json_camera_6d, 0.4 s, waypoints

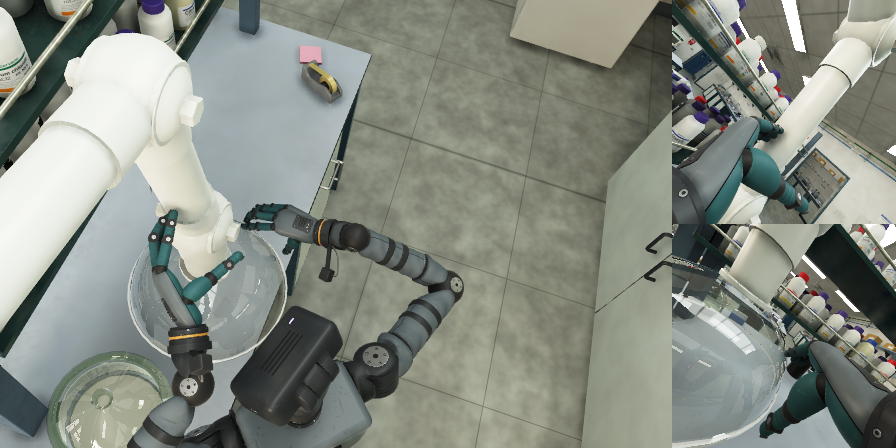R -159 31 1450, -61 24 75, -73 -54 -42, 96, tips 15 -12 123, 21 107 124, 4 106 125, -13 107 122, -28 104 102. L -204 22 975, 46 -82 33, 82 54 19, 96, tips 15 12 123, 21 -106 124, 4 -106 125, -13 -107 122, -28 -104 102. Camera 2473, 12 -49 -86
{"right": {"position": [-0.159, 0.031, 1.450], "rotation": [-0.307, 0.806, -0.506, -0.729, -0.541, -0.419], "gripper": 0.096, "thumb": [0.015, -0.012, 0.123], "index": [0.021, 0.107, 0.124], "middle": [0.004, 0.106, 0.125], "ring": [-0.013, 0.107, 0.122], "little": [-0.028, 0.104, 0.102]}, "left": {"position": [-0.204, 0.022, 0.975], "rotation": [0.338, -0.183, -0.923, 0.819, 0.540, 0.193], "gripper": 0.096, "thumb": [0.015, 0.012, 0.123], "index": [0.021, -0.106, 0.124], "middle": [0.004, -0.106, 0.125], "ring": [-0.013, -0.107, 0.122], "little": [-0.028, -0.104, 0.102]}}

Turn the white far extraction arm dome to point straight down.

{"right": {"position": [-0.159, 0.033, 1.452], "rotation": [-0.299, 0.808, -0.508, -0.738, -0.533, -0.414], "gripper": 0.096, "thumb": [0.015, -0.012, 0.123], "index": [0.023, 0.099, 0.127], "middle": [0.004, 0.106, 0.125], "ring": [-0.013, 0.107, 0.122], "little": [-0.028, 0.104, 0.102]}, "left": {"position": [-0.204, 0.020, 0.976], "rotation": [0.341, -0.180, -0.923, 0.811, 0.553, 0.192], "gripper": 0.096, "thumb": [0.015, 0.012, 0.123], "index": [0.021, -0.106, 0.124], "middle": [0.006, -0.110, 0.125], "ring": [-0.013, -0.107, 0.122], "little": [-0.028, -0.104, 0.102]}}
